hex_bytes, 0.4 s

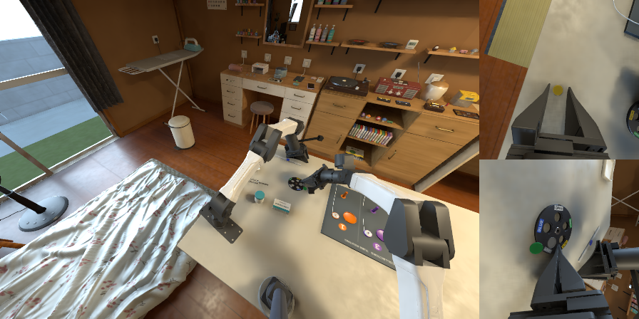R 310 633 474, -44 69 58, -48 -73 50, 0. L 376 633 625, 44 88 -19, -39 -1 -92, 32. Camera 647, 0 71 70, 100 0 0

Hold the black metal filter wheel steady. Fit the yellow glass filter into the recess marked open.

800800800800800800FFF8027F0801800800800AE9
